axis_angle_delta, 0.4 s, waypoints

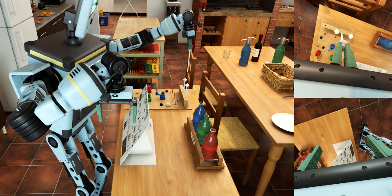R 420 -298 445, 0 -1 -100, -94 -34 0, 110. L 472 644 435, 15 9 -99, 50 -87 0, 7. Base. Camera 771 -914 941, -31 81 -50, 93 37 2

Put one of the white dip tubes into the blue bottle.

right position: 0.0 0.0 0.0
left position: 6.3 -12.9 3.0; rotation: -0.03 -0.01 -1.00 11.9; gripper: 0.0
base: 0.0 0.0 0.0
